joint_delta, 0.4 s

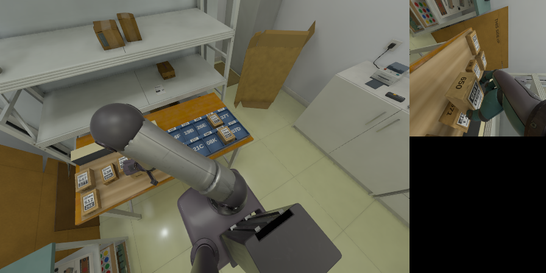R joints -47 48 -9 118 -18 -40 -39, 447 328 884, 62 -1 -79, 2 100 0, 45, tips 15 5 124, 15 87 125, 7 43 64, -9 40 58, -21 40 52. Torso joints 746. Base. Camera 5 122 1619, 49 -27 -83, -47 -88 0

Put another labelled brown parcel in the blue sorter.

R674495471535286425542486t500519499i501482499m500501498r499501499l500501499 B500500500
